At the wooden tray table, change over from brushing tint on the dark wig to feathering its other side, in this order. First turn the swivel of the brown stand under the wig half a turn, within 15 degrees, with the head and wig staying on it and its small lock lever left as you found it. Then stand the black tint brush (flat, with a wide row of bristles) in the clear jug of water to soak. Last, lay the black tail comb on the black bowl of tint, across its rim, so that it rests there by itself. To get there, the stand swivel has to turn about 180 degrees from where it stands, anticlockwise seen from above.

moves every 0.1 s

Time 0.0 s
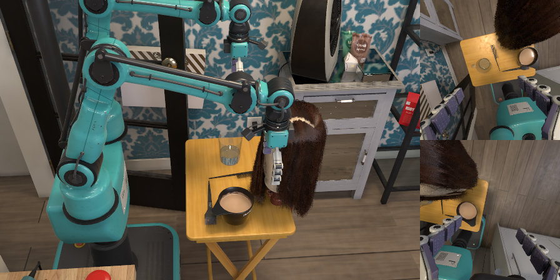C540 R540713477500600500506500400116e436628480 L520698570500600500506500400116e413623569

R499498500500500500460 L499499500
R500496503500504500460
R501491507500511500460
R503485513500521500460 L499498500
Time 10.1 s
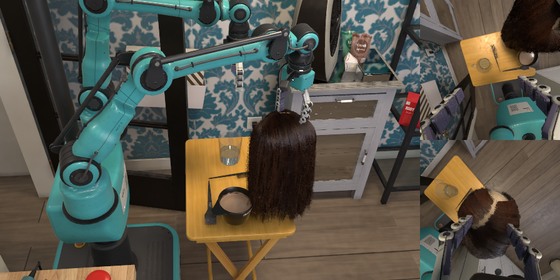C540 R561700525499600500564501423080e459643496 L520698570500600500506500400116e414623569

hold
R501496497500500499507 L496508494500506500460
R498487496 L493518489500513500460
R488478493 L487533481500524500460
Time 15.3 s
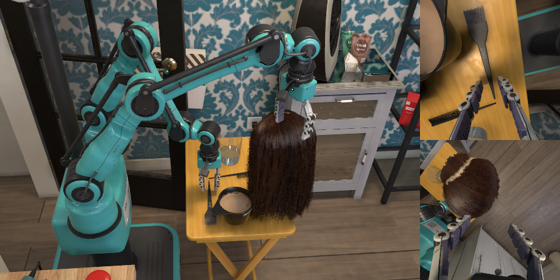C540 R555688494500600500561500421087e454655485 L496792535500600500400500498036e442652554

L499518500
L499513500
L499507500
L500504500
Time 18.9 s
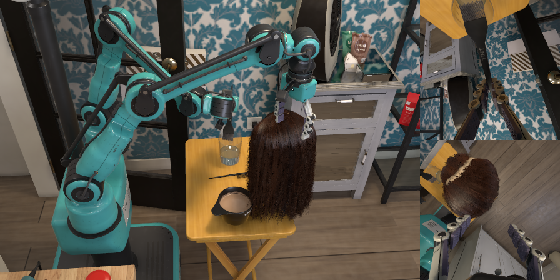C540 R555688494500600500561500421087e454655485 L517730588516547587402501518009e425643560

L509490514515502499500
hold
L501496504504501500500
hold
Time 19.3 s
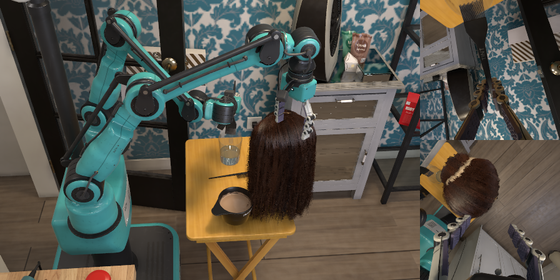C540 R555688494500600500561500421087e454655485 L519728590518538591402500520009e429645559

L499498501
hold
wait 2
L499509500
L499519500499500500500
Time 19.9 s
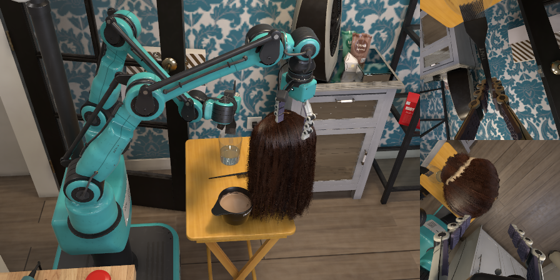C540 R555688494500600500561500421087e454655485 L519728590518538591402499520009e429645559

L499532500
L500540500498500500500
L499545500497500500500
L499547500496500500500
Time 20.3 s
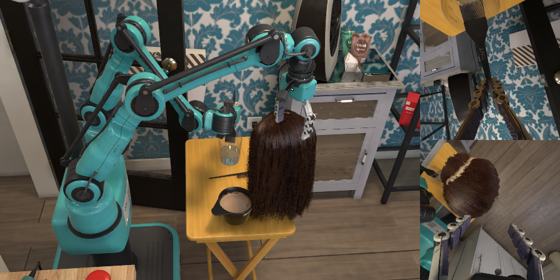C540 R555688494500600500561500421087e454655485 L519741590519539590402500520009e438649556

L499546501495500501500
L499544502494500501500
L499537502494500501500
L499528503493500501500
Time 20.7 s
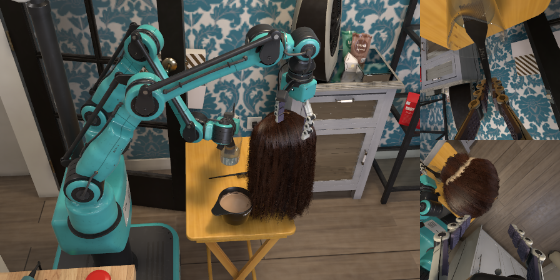C540 R555688494500600500561500421087e454655485 L519756591518543588402500520009e447655554

L499521503493500501500
L499515503494500501500
L500509502496500501500
L500504501
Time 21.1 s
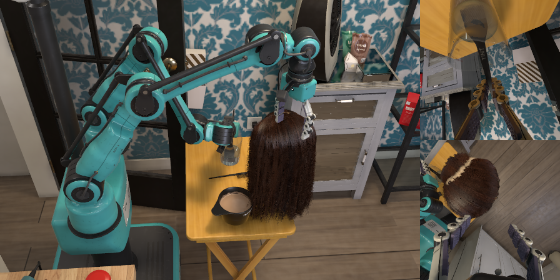C540 R555688494500600500561500421087e454655485 L519762592518549585402500520009e449657554

hold
hold
hold
hold
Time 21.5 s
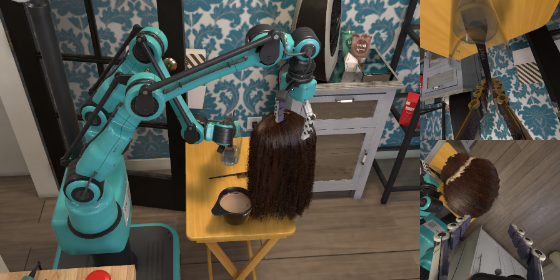C540 R555688494500600500561500421087e454655485 L519763592517550585402500520009e449657555

L499499500500500500527
hold
hold
hold
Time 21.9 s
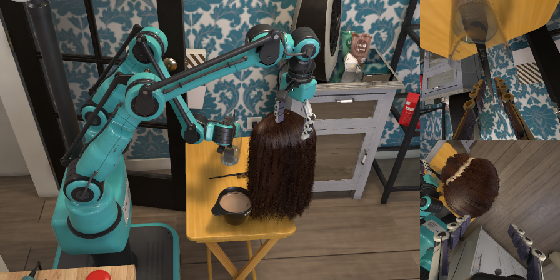C540 R555688494500600500561500421087e454655485 L519763592517550585402500520034e449657554

hold
hold
L499497499
L498492493
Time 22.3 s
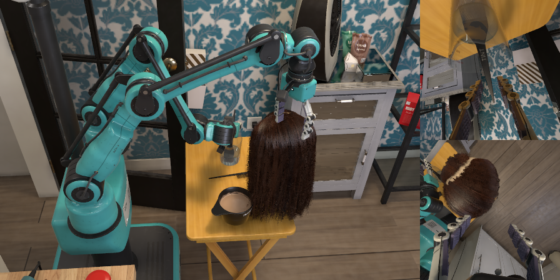C540 R555688494500600500561500421087e454655485 L519763592517550585402500520036e449657554

L496485485500499500500
L492480474499497498500
L489478468496494496500
L484486467492488493500
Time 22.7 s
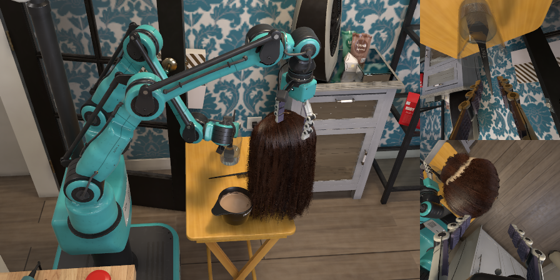C540 R555688494500600500561500421087e454655485 L518758585516551585402502518036e444654553

L481496470489483490500
L479505473486478488500
L478509474485476486500
L477510474484475486500
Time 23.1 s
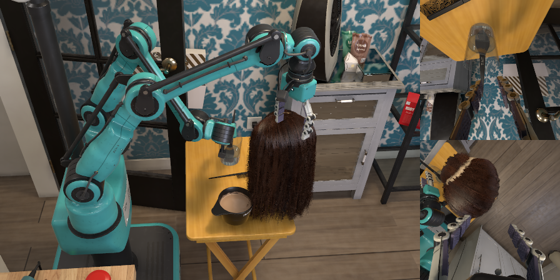C540 R555688494500600500561500421087e454655485 L511758575505561579401515495036e440651552

L478511475484475485500
L479511476484475486500
L482511478484474486500
L485511480484474487500
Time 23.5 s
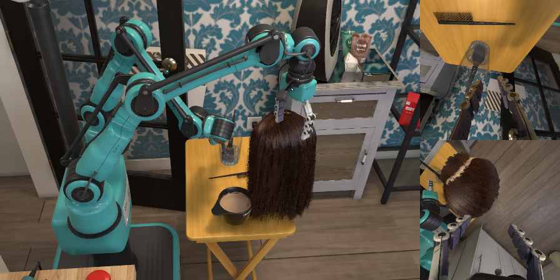C540 R555688494500600500561500421087e454655485 L504762567496574567410527465036e437649553

L488511482484474487500
L491512484485473487500
L494512486485473487500
L498512488486473488500
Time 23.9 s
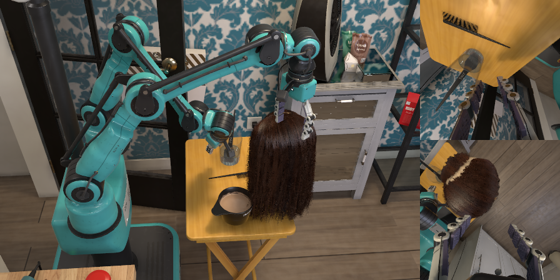C540 R555688494500600500561500421087e454655485 L501766561490585551430530435036e435648556

L501512490486473489500
L504513492486473489500
L506513494486472489500
L508513495486472489500
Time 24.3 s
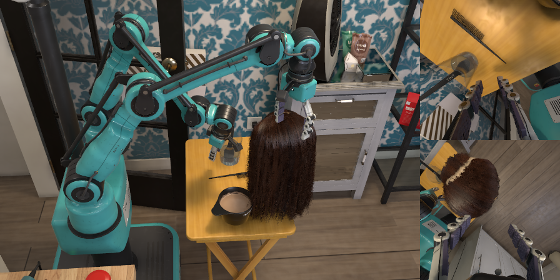C540 R555688494500600500561500421087e454655485 L502771558488594533458525413036e435648558

L508512495487472490500
L509512495487472490500
L509512495487472490500
L508512495487473489500
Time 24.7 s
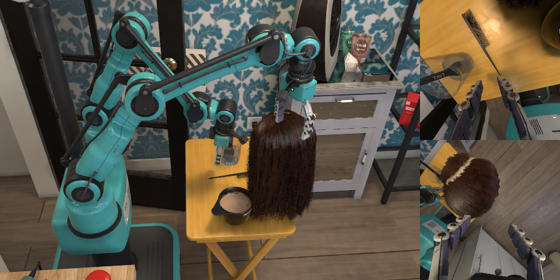C540 R555688494500600500561500421087e454655485 L505775556491598515490514402036e436648562

L508511496488475490500
L506509497490480492500
L504506498492485494500
hold
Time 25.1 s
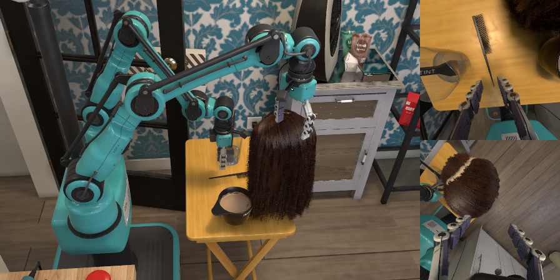C540 R555688494500600500561500421087e454655485 L508779555498600502516502401036e437648564

L501500499498496498500
hold
hold
hold
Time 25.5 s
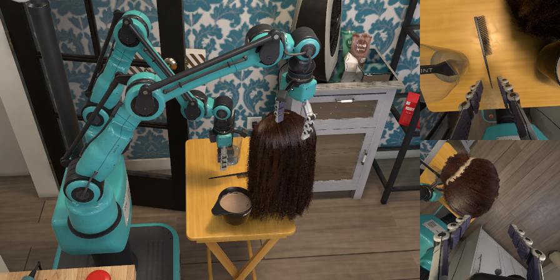C540 R555688494500600500561500421087e454655485 L508779555500600500520500402036e437648564

hold
L500506501
L502515502
L505526503
L506533504
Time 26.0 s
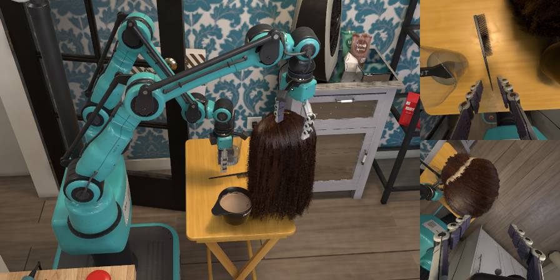C540 R555688494500600500561500421087e454655485 L509784555500600500520500402036e441650564

L505533504
L504528503
L502520501
R498498500 L500514501
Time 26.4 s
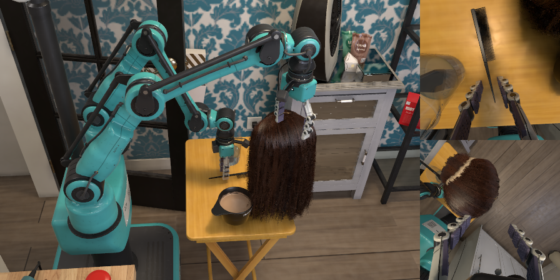C540 R555688494500600500561500421087e454655485 L511794556500600500520500402036e450656563

L499508500
hold
hold
hold
L499500500500500500490
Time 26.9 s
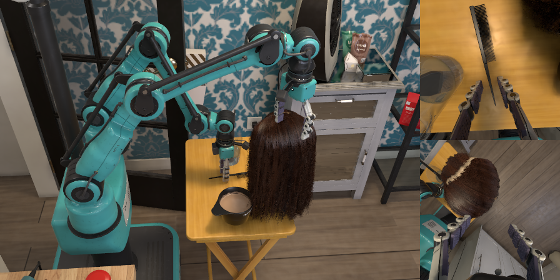C540 R555688494500600500561500421087e454655485 L511796556500600500520500402036e452657563

L499499500500500500490
L499498500500500500490
L500499500500500500475
hold
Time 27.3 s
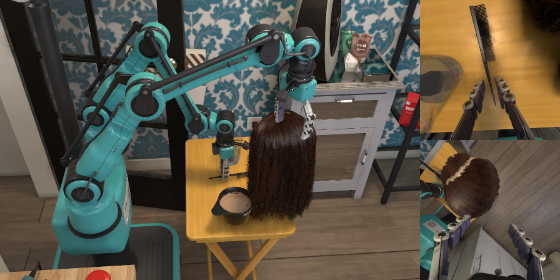C540 R555688494500600500561500421087e454655485 L511796556500600500520500402020e451657563

hold
hold
hold
hold
L499489500
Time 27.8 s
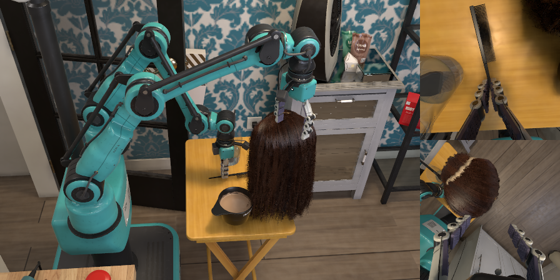C540 R555688494500600500561500421087e454655485 L511796556500600500520500402005e452657563

L499479500
L499464500
L499454500
L498448498500499500500
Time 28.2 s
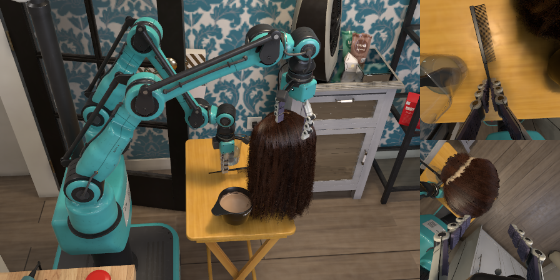C540 R555688494500600500561500421087e454655485 L511787556500600500520500402005e444652564

L497446495500497500500
L494449484500491500500
L490456472500484499500
L486470457500476499500
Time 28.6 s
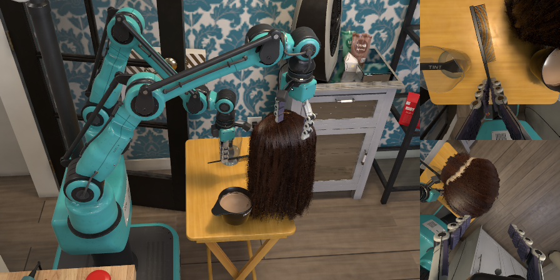C540 R555688494500600500561500421087e454655485 L510770552499600500528500404005e430645564

L483483447500470499500
L485493440499467500500
L489498438499466500500
L495500436499465500500
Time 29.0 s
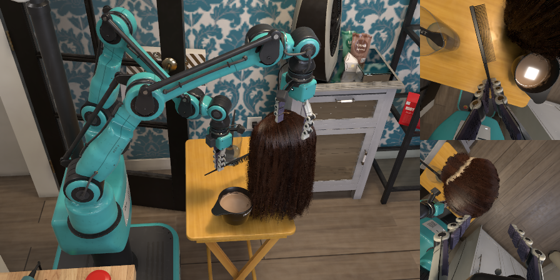C540 R555688494500600500561500421087e454655485 L505766534500600501559501419005e426644560

L500500435499465500500
L506500435499465500500
L510500436499466500500
L513500439499468500500
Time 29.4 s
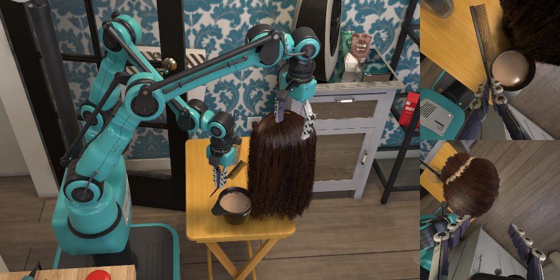C540 R555688494500600500561500421087e454655485 L506767513500600501586501449005e430647552

L514500443499470499500
L512500454499476499500
L510499467499482499500
L505499481
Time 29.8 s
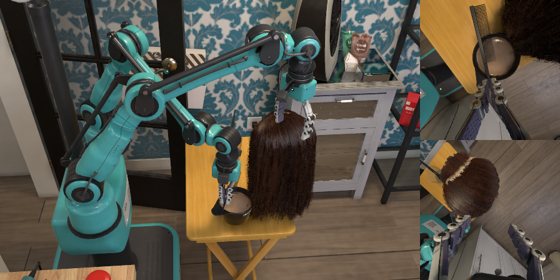C540 R555688494500600500561500421087e454655485 L510767496500600501597500476005e435651545

L502499492499495500500
L500499498
hold
hold
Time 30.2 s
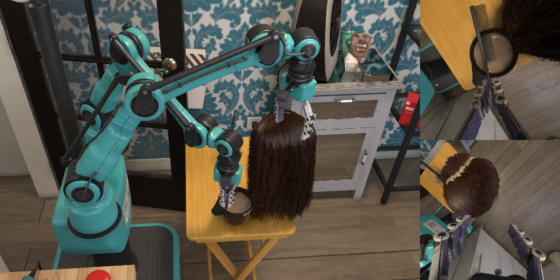C540 R555688494500600500561500421087e454655485 L511767494500600500598500480005e436652544

hold
L499506501
L499514501
L499519501
L499517501
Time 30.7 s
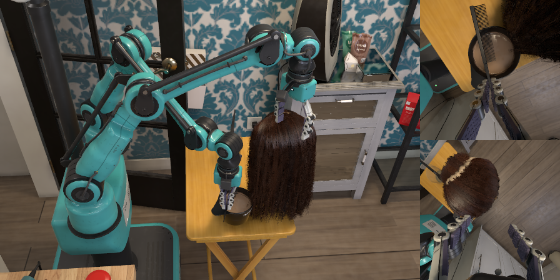C540 R555688494500600500561500421087e454655485 L511771494500600500598500480005e438653542

L498511501
hold
hold
hold
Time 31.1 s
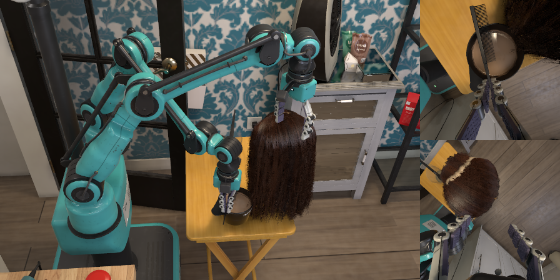C540 R555688494500600500561500421087e454655485 L510774494500600500598500480005e439654542

L499498500500500500536
hold
hold
hold
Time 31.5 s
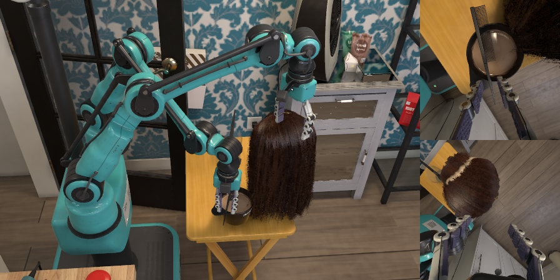C540 R555688494500600500561500421087e454655485 L510774494500600500598500480043e439654541

hold
hold
L500497501
L500490501
L499480501
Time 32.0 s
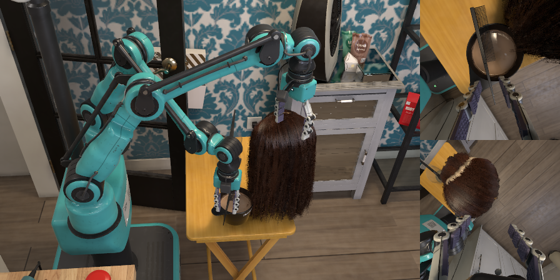C540 R555688494500600500561500421087e454655485 L511774494500600500598500480042e439654542

L496469499
L493460497
L486452493
L481448490
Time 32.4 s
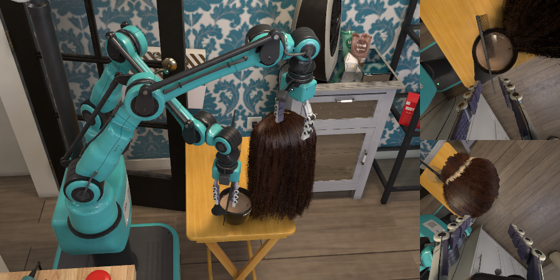C540 R555688494500600500561500421087e454655485 L509762493500600500598500480042e433650545

L477447488
L476450488
L480459490
L485469493
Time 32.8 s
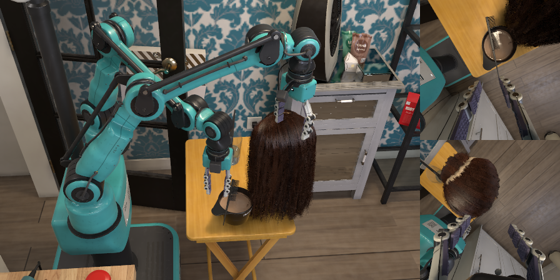C540 R555688494500600500561500421087e454655485 L502746489500600500598500480042e424645549

L491482496
hold
L498496500
hold
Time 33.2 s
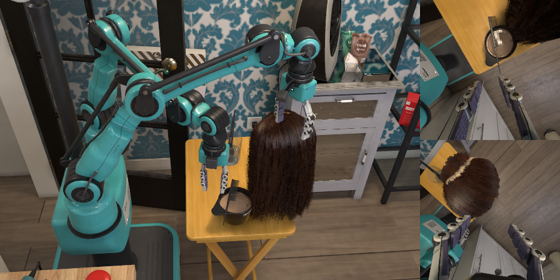C540 R555688494500600500561500421087e454655485 L500742488500600500598500480042e421644550

hold
hold
hold
hold
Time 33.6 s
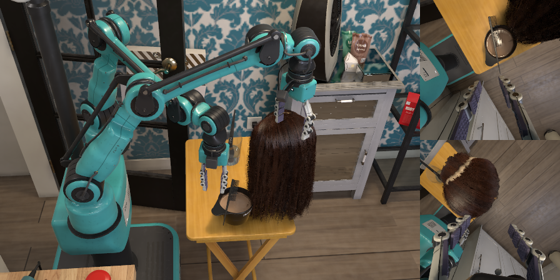C540 R555688494500600500561500421087e454655485 L500742488500600500598500480042e421644550

hold
hold
hold
hold
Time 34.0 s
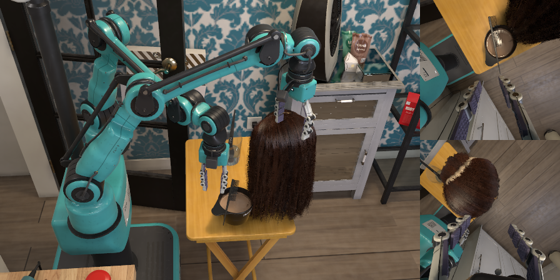C540 R555688494500600500561500421087e454655485 L500742488500600500598500480042e421644550

done
